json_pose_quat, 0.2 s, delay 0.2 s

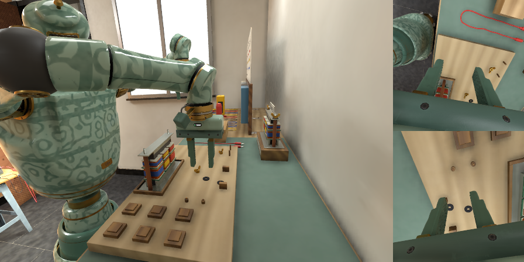R 563 -127 129, -1 0 -100, -100 -1 1, 37. L 416 249 256, 1 -2 -100, 100 1 1, 48. Base. Camera 665 -562 348, -24 93 -29, 97 23 -7
{"right": {"position": [0.563, -0.127, 0.129], "rotation": [0.002, 0.709, -0.705, -0.006], "gripper": 0.037}, "left": {"position": [0.416, 0.249, 0.256], "rotation": [0.010, 0.704, 0.710, -0.003], "gripper": 0.048}, "base": [0.000, 0.000, 0.000]}

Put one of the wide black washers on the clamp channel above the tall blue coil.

{"right": {"position": [0.601, -0.063, 0.078], "rotation": [-0.004, 0.709, -0.705, -0.003]}, "left": {"position": [0.419, 0.290, 0.238], "rotation": [0.005, 0.703, 0.711, -0.001]}}
